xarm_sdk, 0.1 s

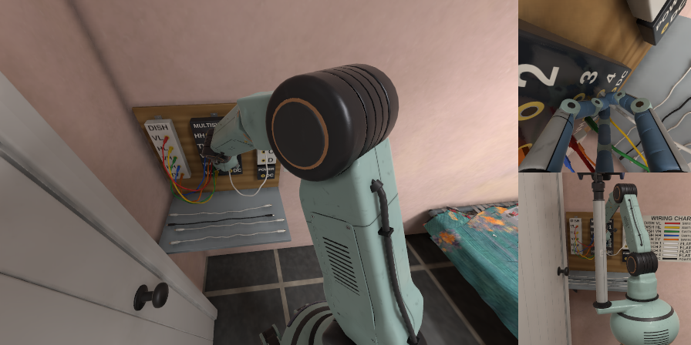R 601 60 1072, 59 -21 -78, -73 27 -62, 0, tips 0 -1 142, 9 4 146, -9 5 146. Base. Head -25 43. Camera 44 176 1544, 66 -31 -69, -42 -91 0
arm.set_servo_cartesian([601.1, 59.7, 1071.8, -141.6, 0.3, -110.0])
arm.set_gripper_position(0)
arm.move_thumb(0.0, -0.7, 141.5)
arm.move_index(8.8, 4.1, 145.8)
arm.move_middle(-8.7, 4.6, 145.5)
base.move(0.0, 0.0, 0.0)
head.move(-24.9, 43.5)

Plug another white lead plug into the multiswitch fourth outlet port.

arm.set_servo_cartesian([605.4, 58.3, 1071.8, -141.1, 0.4, -109.9])
arm.set_gripper_position(215)
arm.move_thumb(0.0, 18.3, 126.6)
arm.move_index(-26.8, -15.5, 112.8)
arm.move_middle(25.6, -14.9, 113.1)
base.move(0.2, -0.1, 0.0)
